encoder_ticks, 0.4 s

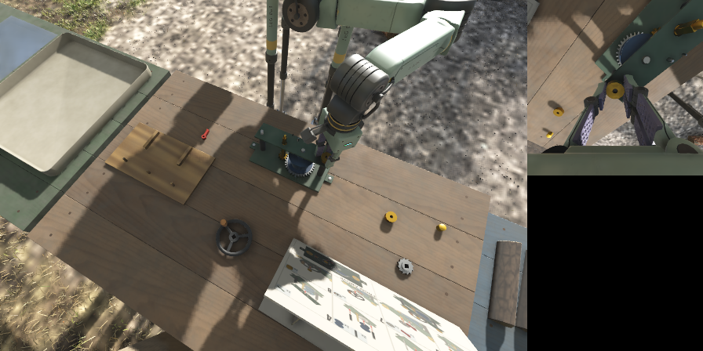R joints -78 102 77 108 74 98 22, 651 167 937, 1 0 -100, -82 -58 0, 27. Torso joints 618. Base. Camera 989 116 1496, -39 -14 -91, -29 96 -2
1165,3212,2922,3280,2891,3163,2293,27,618,0,0,2048

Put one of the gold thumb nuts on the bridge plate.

1165,3203,2917,3280,2896,3172,2919,0,618,0,0,2048
